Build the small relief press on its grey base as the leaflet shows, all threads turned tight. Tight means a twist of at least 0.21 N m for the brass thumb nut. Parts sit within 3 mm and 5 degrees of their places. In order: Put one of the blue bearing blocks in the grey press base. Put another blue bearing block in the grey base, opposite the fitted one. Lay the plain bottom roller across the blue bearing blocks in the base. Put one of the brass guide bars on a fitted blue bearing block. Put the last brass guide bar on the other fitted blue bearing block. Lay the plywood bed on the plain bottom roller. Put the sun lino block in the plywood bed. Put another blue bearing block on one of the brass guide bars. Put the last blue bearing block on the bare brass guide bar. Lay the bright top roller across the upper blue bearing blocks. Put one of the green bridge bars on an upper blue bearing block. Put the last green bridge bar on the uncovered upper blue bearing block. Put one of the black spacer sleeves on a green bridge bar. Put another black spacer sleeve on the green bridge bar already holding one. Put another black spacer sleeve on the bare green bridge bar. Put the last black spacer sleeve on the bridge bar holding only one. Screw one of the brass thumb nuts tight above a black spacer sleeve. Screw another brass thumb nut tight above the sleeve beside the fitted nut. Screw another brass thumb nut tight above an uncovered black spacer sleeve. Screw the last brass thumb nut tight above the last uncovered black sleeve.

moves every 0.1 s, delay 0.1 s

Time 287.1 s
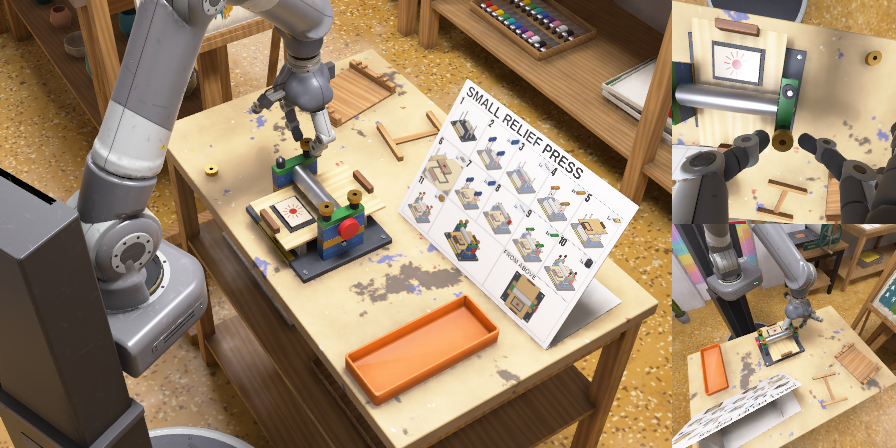C544 R486785598500600500425500566035t500470676i530624657m500528678r470625657e453657526

R500500500500449500500
R500500499500449500500
R500500499500449500500t500504500m500496500
R500500499500456500500t500501500m500499500
R500500500500493500500t500503499i500498502m500496499r500498501
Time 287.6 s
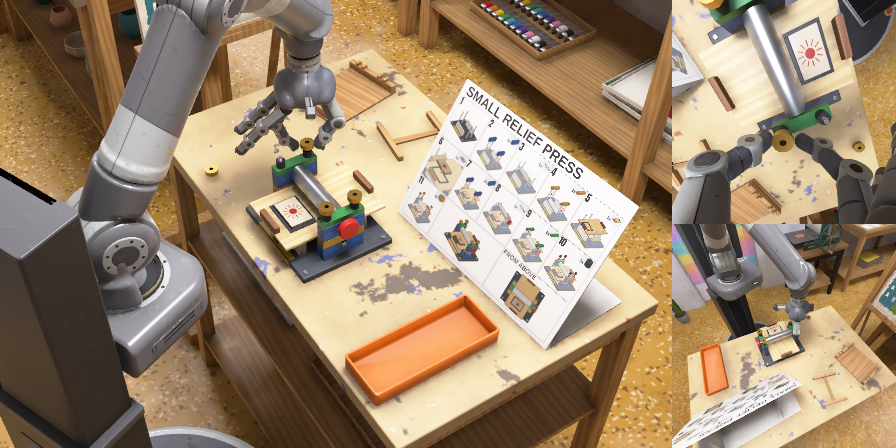C544 R486785597500600500401500483026t500474676i530624657m500523678r470625657e457658523

R499500501500533500500t500506498i500495504m500492497r500495504
R499500502500550500500t500509497i500493506m500487496r500492506
R500499501500553500500i500492506m500489496r500492506
R500499500500553500500t500510497i500492506m500490497r500492506
R500500501500552500500i500492506m500489497r500492506
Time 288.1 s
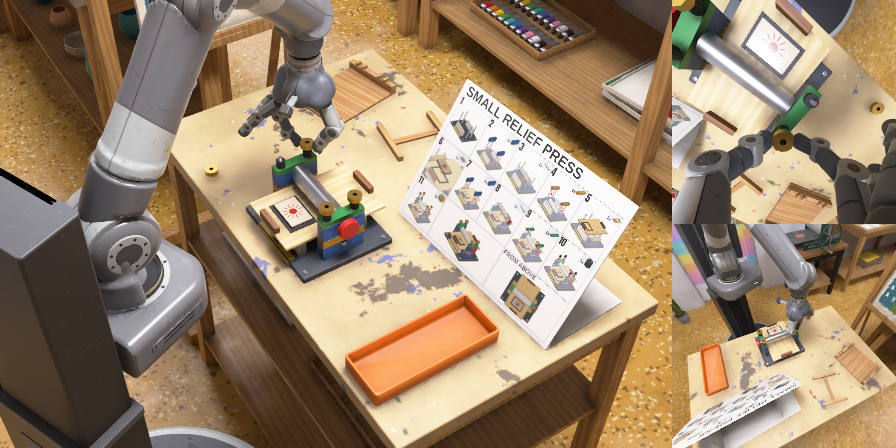C544 R486785598500600500412500548021t500476675i530617663m500520677r470616663e455657525

R500499501500551500500i500492505r500492505
R501499501500551500500i500492505r500492505
R501500501500552500500i500492505r500492505
R501500500500552500500i500492505r500492505
R501499500500551500500i500492504r500492505
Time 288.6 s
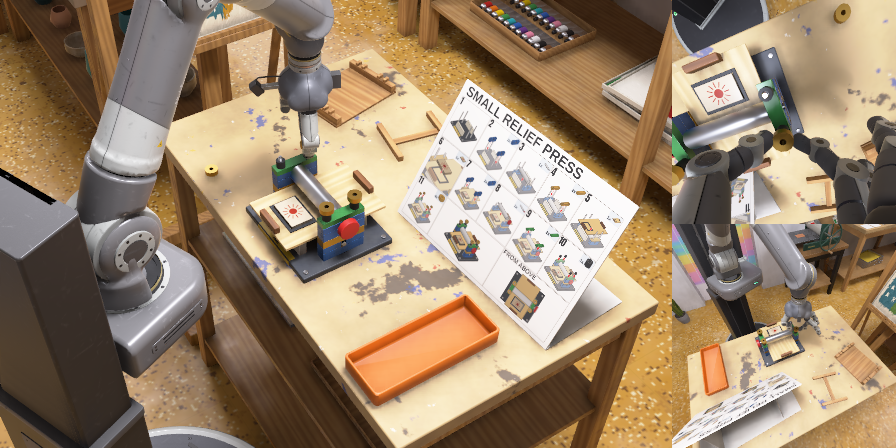C544 R487785598500600500505500600021t500476675i530604671m500520677r470604672e448656529

R501500500500551500500i500491504r500492504
R501500500500552500500
R501500500500552500500
R501500500500551500500
R501500500500551500500
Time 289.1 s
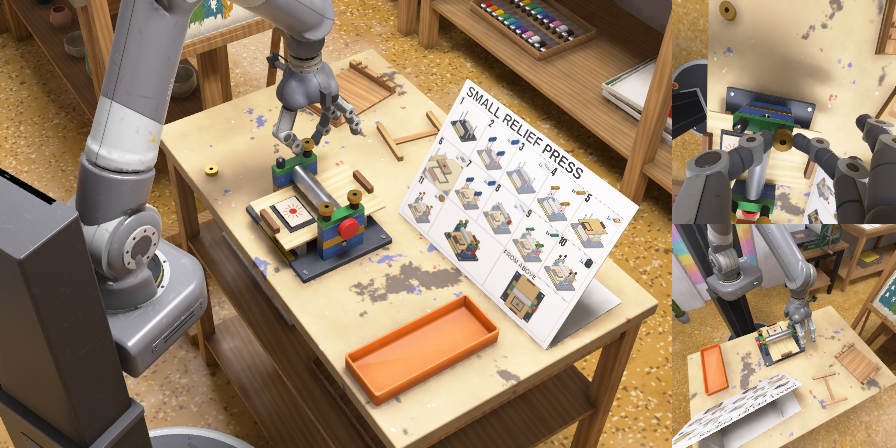C544 R487785598500600500587500549021t500476675i530596675m500520677r470596676e443656532

R501500499500552500500
R501500499500552500500i500499501m500490496r500499501
R501500499500552500500
R501500499500552500500
R500500499500552500500
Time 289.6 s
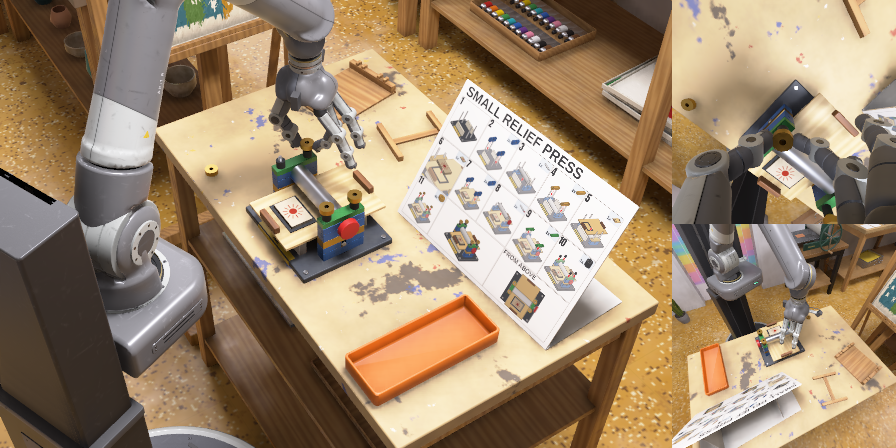C544 R487785597500600500587500451021t500475676i530595676m500520677r470595677e438656535

R500500499500551500500
R500500499500552500500e494501505
R500500499500552500500
R500500499500552500500
R500500499500552500500
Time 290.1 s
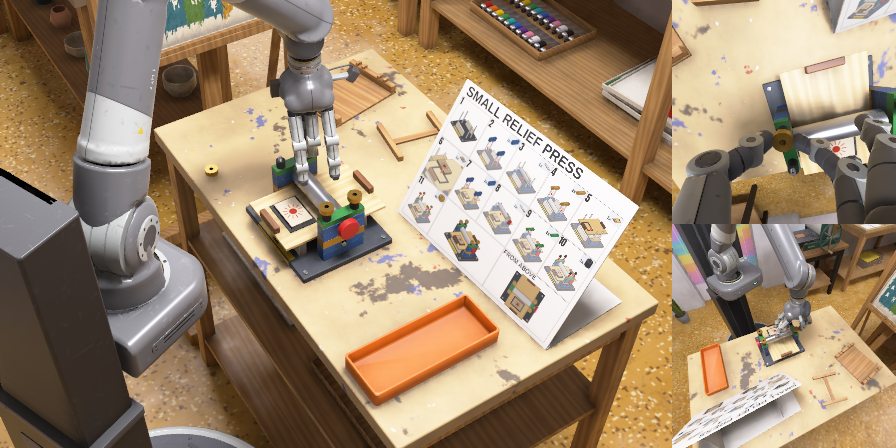C544 R486785597500600500515500401021t500476676i530595676m500520677r470595677e434656538

R500500499500551500500t500509497m500491497r500500499
R500500500500552500500t500504499m500496499r500500499
R499500500499553501500t500499500m500501500r500501500
R499500500500537501500t500498500m500501500r500501500
R500500500500515500500t500497500m500503500
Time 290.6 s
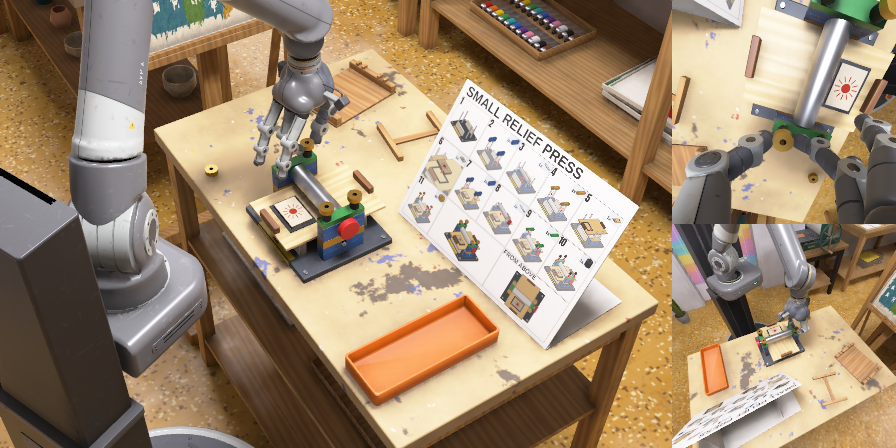C544 R486785597499600500423500436024t500474676i530595676m500522677r470596676e427658543

Rt500496500m500503500
Rt500496500m500503500
Ri500509496m500503500r500508496
Ri500517491m500503501r500517491
R500500499500498500500i500517491m500503501r500521487
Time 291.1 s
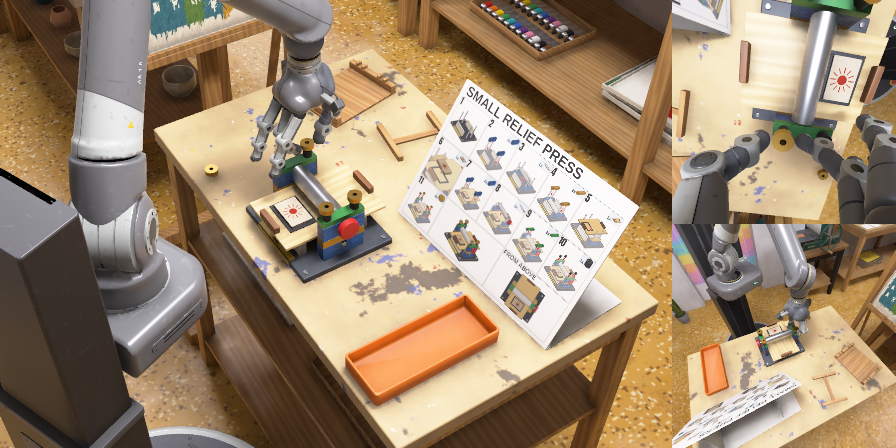C544 R486785597500600500421500438032t500470676i530602673m500525677r470603673e427658543

R500500500500496500500i500516489m500503501r500519487
R500500500500482500500i500514490r500511491
R501500499500463500500i500511491r500509492
R501500499500452500500i500508494r500505496
R501499500500448500500r500505496
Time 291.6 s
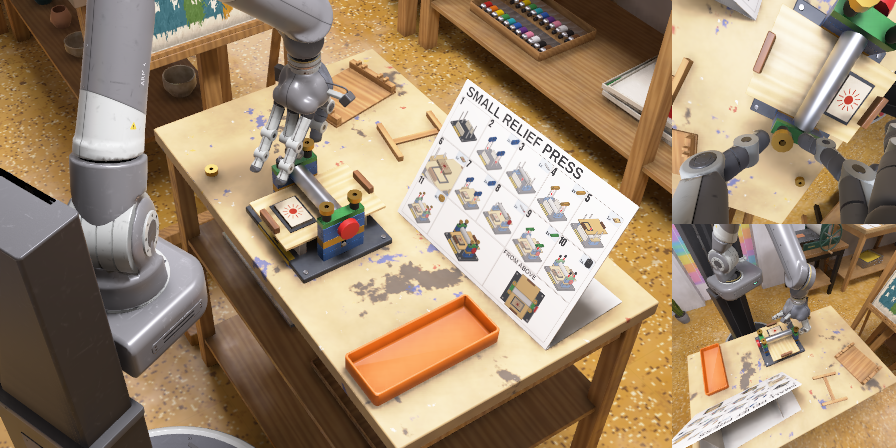C544 R486785597500600500452500412035t500470676i530622660m500528678r470619662e429658542

R501499500500448500500i500502498r500503497
R501500500501448500500r500505496
R501500500501449500500
R501500500500449500500
R500500501500448500500
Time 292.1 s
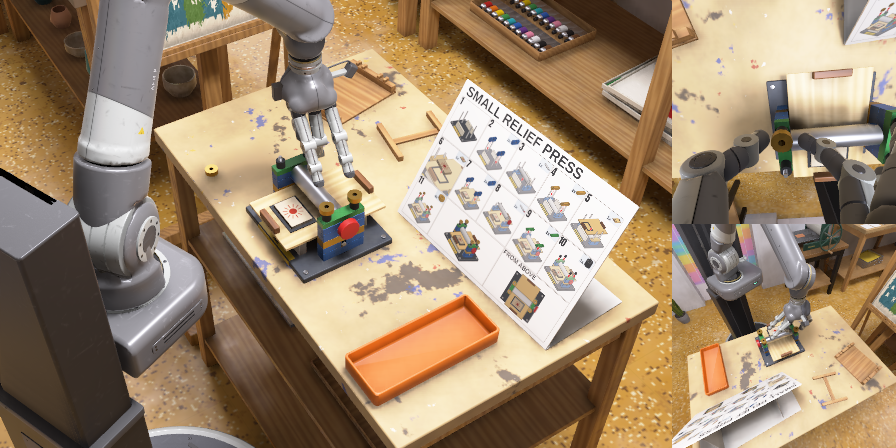C544 R487785597500600500558500419035t500470676i530624657m500528678r470624657e436656537

R500499501500448500500
R501499500500449500500
R500500500500449500500
R500500501500449500500
R500500501500448500500
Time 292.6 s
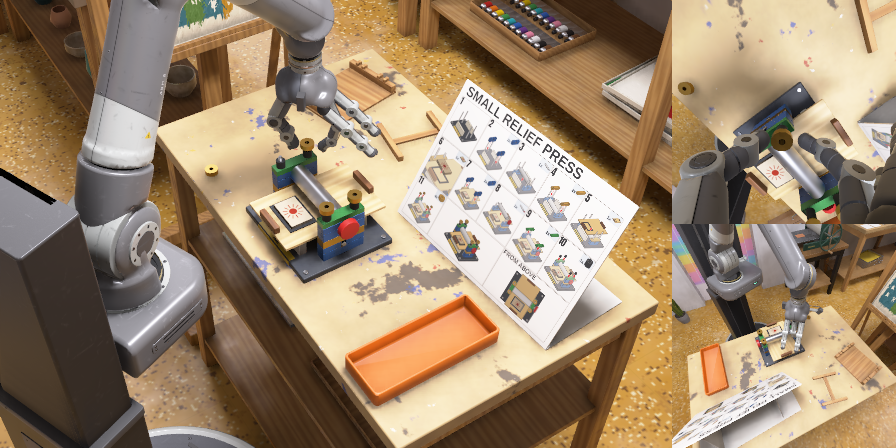C544 R487785597500600500600500506035t500470676i530624657m500528678r470625657e441656534

R500500501500448500500
R500500500500449500500
R500500500500449501500
R499500500500449500500
R499500500500448500500
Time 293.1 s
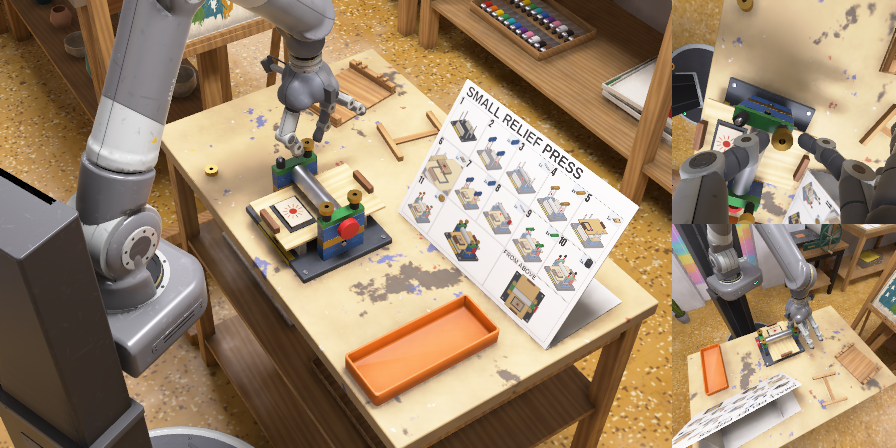C544 R487785598500600500547500588035t500470676i530624657m500528678r470625657e446656530

R499500500499448500500
R500500500500449500500
R499500500500449500500
R499500500500448500500e512502492
R499500500500448500500
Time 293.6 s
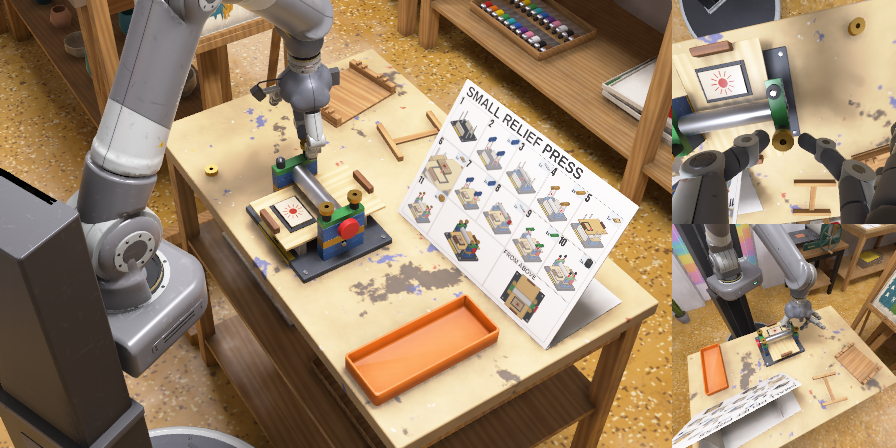C544 R486785598500600500459500591035t500470676i530624657m500528678r470625657e450656528

R500500499500449500500t500501500m500499500
R500500499500449500500t500505500m500495500
R500500499500448500500
R500500499500449500500t500505500m500495500
R500500499500449500500t500501500m500498500
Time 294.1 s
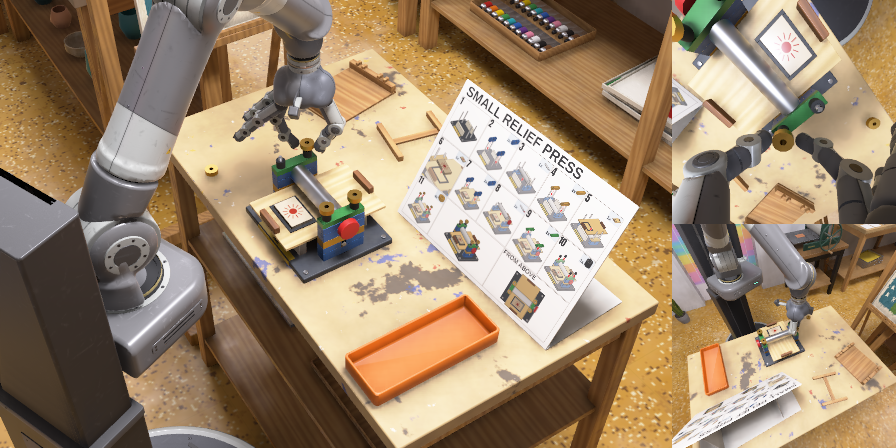C544 R486785597500600500400500503027t500474676i530624657m500524678r470625657e457658523

R500500500500469500500t500504499i500498502m500494498r500498502
R500500501500511500500t500507498i500493506m500489496r500494505
R499500501500542500500t500509497m500487495r500493506
R499500501500552500500i500492506m500488496r500493506
R500499501500552500500t500509497i500492506m500488496r500492506
